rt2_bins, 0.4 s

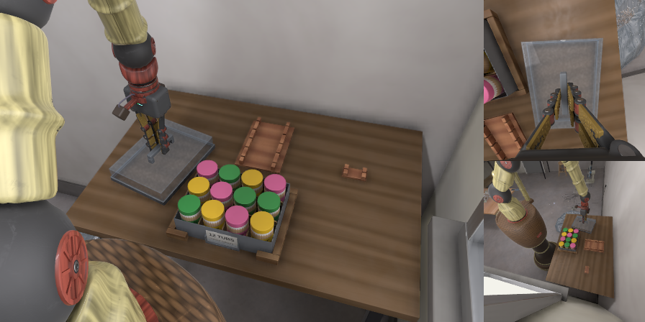R 465 400 66, 1 0 -100, -15 99 0, 13. Base. Camera 46 -237 766, 52 45 -72, 63 -78 -4

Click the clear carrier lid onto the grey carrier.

0 128 128 143 128 128 128 255 128 128 128
